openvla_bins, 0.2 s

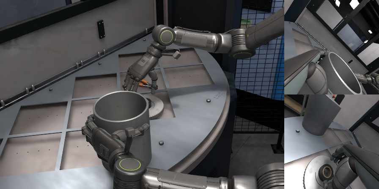R 7 2 1277, 4 82 57, -81 35 -46, 72, tips 18 11 148, 25 101 149, 4 101 149, -15 101 145, -32 104 130. L -65 83 953, 33 -36 87, 94 12 -31, 114, tips 18 25 139, 25 -144 135, 4 -144 136, -15 -141 134, -34 -135 114. Camera 758, -6 -85 -53

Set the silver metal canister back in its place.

127 110 116 128 128 128 161 128 128 128 128 128 128 128 128 128 128 128 128 128 128 128 128 128 128 128 128 128 255 128 128 128 128 128 128 128 128 128 128 128 128 128 128 128
